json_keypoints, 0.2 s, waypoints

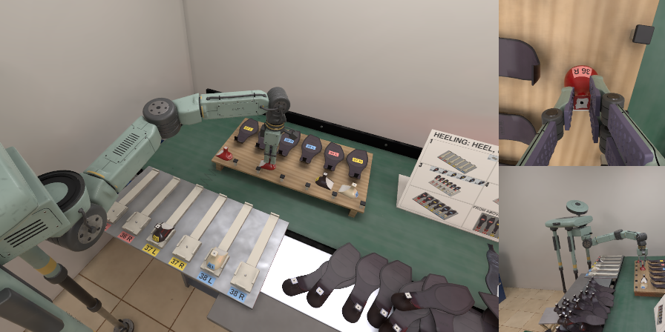R 860 -99 98, 0 0 -100, -90 -44 0, 16. Base. Camera 242 -524 783, 54 46 -70, 68 -74 3
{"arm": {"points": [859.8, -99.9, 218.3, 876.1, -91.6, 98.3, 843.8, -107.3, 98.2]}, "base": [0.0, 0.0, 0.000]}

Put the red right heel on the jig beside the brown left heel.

{"arm": {"points": [859.6, -99.8, 233.3, 872.2, -93.5, 113.3, 847.7, -105.4, 113.2]}, "base": [0.1, 0.0, 0.000]}
